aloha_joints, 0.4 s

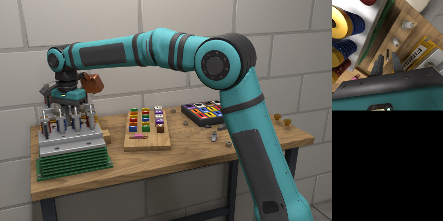R joints -29 19 81 0 80 82, 748 376 90, 0 0 -100, 80 60 0, 24. Base. Camera -335 613 531, 82 -46 -35, -49 -87 0
[-0.501, 0.325, 1.421, 0.000, 1.395, 1.433, 0.22, 0.000, 0.000, 0.000]

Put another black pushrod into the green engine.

[-0.501, 0.325, 1.423, -0.001, 1.393, 1.434, 0.00, 0.000, 0.000, 0.000]
